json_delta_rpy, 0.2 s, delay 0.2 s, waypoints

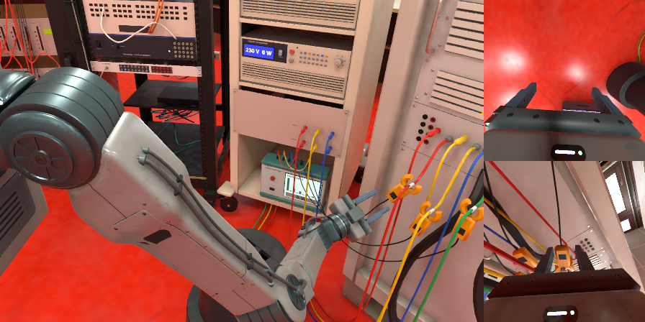R 531 -775 627, 51 -84 20, 66 53 53, 42. L 724 239 648, 0 0 -100, 0 -100 0, 110. Camera -288 -449 1258, 85 4 -53, 5 -100 1

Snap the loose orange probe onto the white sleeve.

{"right": {"position": {"x": -8.1, "y": 81.7, "z": -18.0}, "rotation": {"roll": 0.0, "pitch": -0.4, "yaw": 0.4}, "grip": 0.60}, "left": {"position": {"x": 0.0, "y": 0.8, "z": 0.6}, "rotation": {"roll": 0.0, "pitch": -0.1, "yaw": 0.0}}}
